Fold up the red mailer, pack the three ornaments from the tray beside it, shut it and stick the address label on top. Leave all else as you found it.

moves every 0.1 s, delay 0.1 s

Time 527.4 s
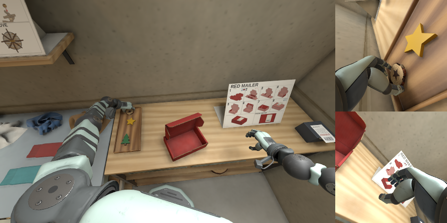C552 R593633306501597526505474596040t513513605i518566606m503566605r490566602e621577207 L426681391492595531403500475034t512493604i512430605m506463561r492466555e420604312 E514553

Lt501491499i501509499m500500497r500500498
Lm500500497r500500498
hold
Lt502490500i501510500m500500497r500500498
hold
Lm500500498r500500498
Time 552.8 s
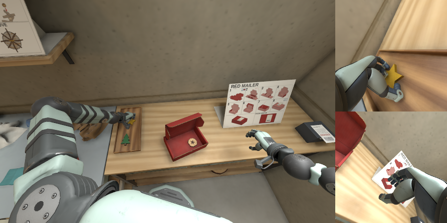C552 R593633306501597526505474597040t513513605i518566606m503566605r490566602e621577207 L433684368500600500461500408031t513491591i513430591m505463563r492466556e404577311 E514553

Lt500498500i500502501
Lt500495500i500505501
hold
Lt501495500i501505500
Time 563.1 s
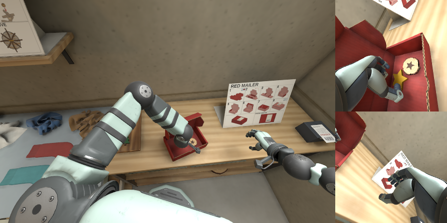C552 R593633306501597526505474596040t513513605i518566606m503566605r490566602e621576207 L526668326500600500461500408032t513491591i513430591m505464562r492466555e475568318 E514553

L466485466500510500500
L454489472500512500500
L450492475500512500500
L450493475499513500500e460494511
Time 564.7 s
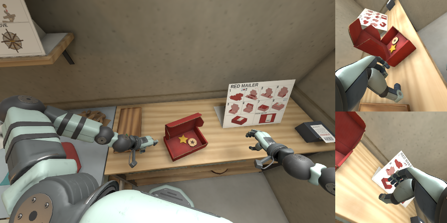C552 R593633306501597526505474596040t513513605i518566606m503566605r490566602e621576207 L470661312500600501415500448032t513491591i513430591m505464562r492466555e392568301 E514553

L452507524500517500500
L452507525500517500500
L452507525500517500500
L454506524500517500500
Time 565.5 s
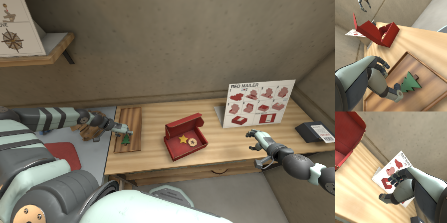C552 R593633306501597526505474596040t513513605i518566606m503566605r490566602e622576207 L433667333500600501400500493032t513491591i513430591m505464562r492466555e386566293 E514553

hold
hold
hold
L501500499
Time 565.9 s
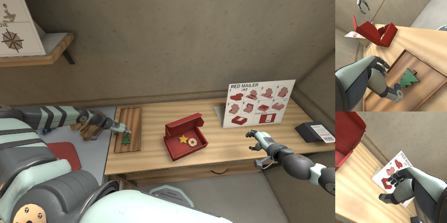C552 R593633306501597526505474596040t513513605i518566606m503566605r490566602e622576207 L431667334500600501400501495032t513491591i513430591m505464562r492466555e387566294 E514553

hold
L501500499
hold
L501499499
hold
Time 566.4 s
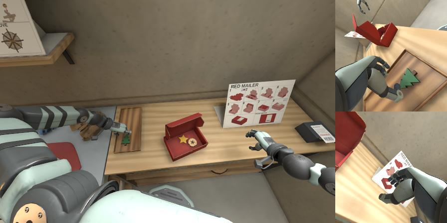C552 R593633306501597526505474596040t513513605i518566606m503566605r490566602e622576207 L431667334500600501400501495032t513491591i513430591m505464562r492466555e387566294 E514553

hold
L499507498500499500500
L499518496
L499525495500498500500
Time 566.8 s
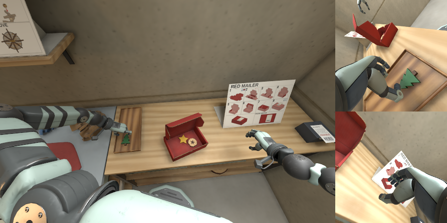C552 R593633306501597526505474596040t513513605i518566606m503566605r490566602e622576207 L432668334500600501400501494032t513491591i513430591m505464562r492466555e387566294 E514553

L500526495500497500500
L500523496
L500517498
L500514499
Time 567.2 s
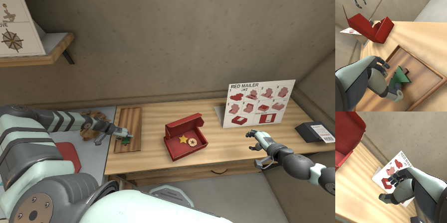C552 R593633306501597526505474596040t513513605i518566606m503566605r490566602e622576207 L431679332500600500400500492032t513491591i513430591m505464562r492466555e390572298 E514553

L500512499
L499509499
L500504499
hold
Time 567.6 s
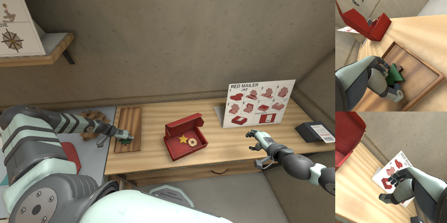C552 R593633306501597526505474596040t513513605i518566606m503566605r490566602e622576207 L431684332500600500400500491032t513491591i513430591m505464562r492466555e392575301 E514553

hold
Lt500497500i500502500
Lt501495500i501505500
hold
Li501505500
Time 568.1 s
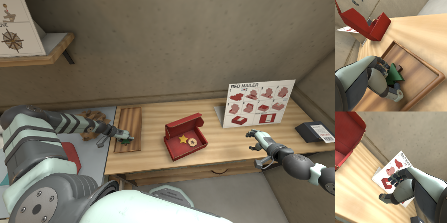C552 R593633306501597526505474596040t513513605i518566606m503566605r490566602e622576207 L431685332500600500400500491029t513490591i513432591m505464562r492466555e392575301 E514553

Lt500495500i500505500
Li500505500
Li500505500
Lt500501499i500501499
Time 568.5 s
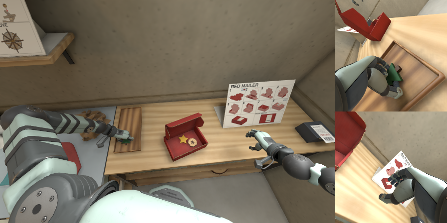C552 R593633306501597526505474596040t513513605i518566606m503566605r490566602e622576207 L431685332500600500400500491022t513485591i514438592m505464562r492466555e392575301 E514553

Lt500499499i500503499m500500498r500499499
Lt501497499i501504499m500500497r500500497
Lt501496499i501505499
Lt501495499m500500497r500500498
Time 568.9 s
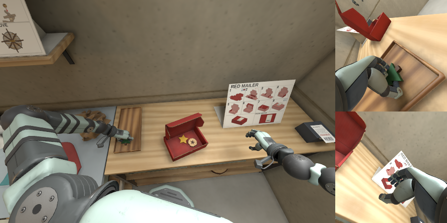C552 R593633306501597526505474596040t513513605i518566606m503566605r490566602e622576207 L431685332500600500400500491021t513485591i514439591m505464561r492466554e392575301 E514553

Lt500495499i500506499m500500497r500500498
Lr500500498
Lm500500497r500500498
hold
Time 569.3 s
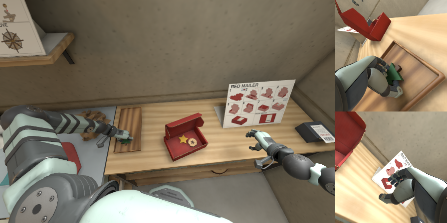C552 R593633306501597526505474596040t513513605i518566606m503566605r490566602e622576207 L431685332500600500400500491020t514484591i514440592m505463557r492466551e392576301 E514553

Li501506498m500500498r500500498
Lm500500498
hold
Lm500499498r500499499
hold
L500498499
L500494499e497499497
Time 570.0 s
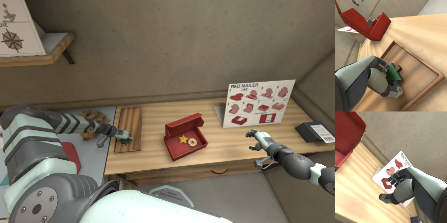C552 R593633306501597526505474596040t513513605i518566606m503566605r490566602e622576207 L431685332500600501400500491020t514484591i514440592m505463553r492465548e392575301 E514553

L500490499r500499499e495495495
L500483499e492491492
L500478498
L503472497500499500500
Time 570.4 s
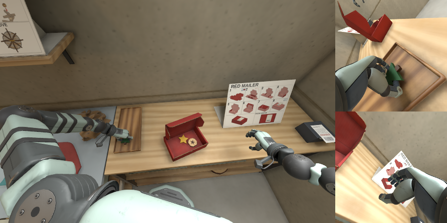C552 R593633306501597526505474596040t513513605i518566606m503566605r490566602e622576207 L431681332500600501400500491020t514484591i514440592m505462553r492464547e390573298 E514553

L509470494500497500500
L523475487500494500500
L536482479499490500500
L543488474499488500500
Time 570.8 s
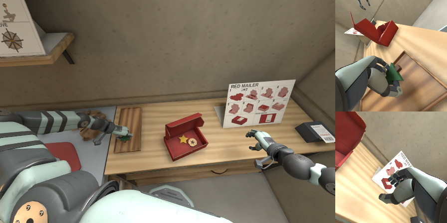C552 R593633306501597526505474596040t513513605i518566606m503566605r490566602e622576207 L436670329500600501401501487020t514484591i514440592m505462553r492464547e385568291 E514553

L545490474500488500500
L545491474500487500500
L545491474500487500500
L545491474500488500500
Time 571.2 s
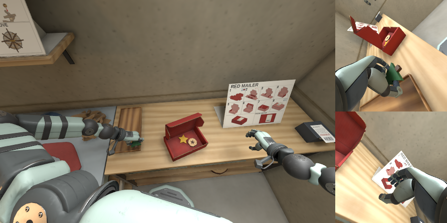C552 R593633306501597526505474596040t513513605i518566606m503566605r490566602e622576208 L455665319500600500405500469020t514484591i514440592m505462553r492464547e385568291 E514553

L545491473500488500500e527505532
L545491474500487500500
L545492476500487500500
L545494481500487500500
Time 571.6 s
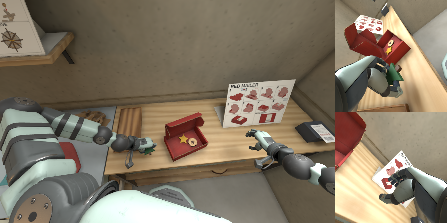C552 R593633306501597526505474596040t513513605i518566606m503566605r490566602e621576208 L474661308499600500412499452020t514484591i514440592m505462553r492464547e396569305 E514553

L544496486500487500500
L543499496500488500500e587491535
L541502506501489500500e589487521
L541505515501489500500e585488510
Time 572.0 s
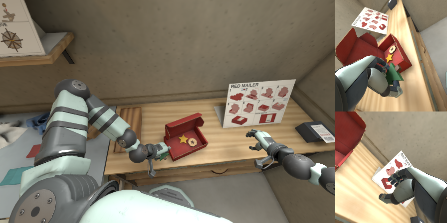C552 R593633306501597526505474596040t513513605i518566606m503566605r490566602e621576207 L492660302499600500422499437020t514484591i514440592m505462553r492464547e427568322 E514553

L542506521501488500500e573494501
L540506522500488500500e553502497
L535506520500489500500
L523504514500493500500
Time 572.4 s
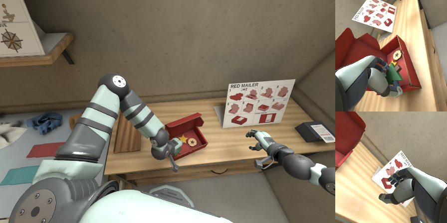C552 R593633306501597526505474596040t513513605i518566606m503566605r490566602e621576207 L510662310500600501433500426020t514484591i514440592m505462553r492464547e457565323 E514553

L510502506
L501500501500499499500
hold
hold
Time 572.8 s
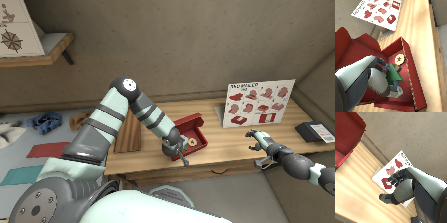C552 R593633306501597526505474596040t513513605i518566606m503566605r490566602e621576207 L517664313500600500438500421020t514484591i514440592m505462553r492464547e463567322 E514553

L496509505
L494519511
L493524513
L495525511
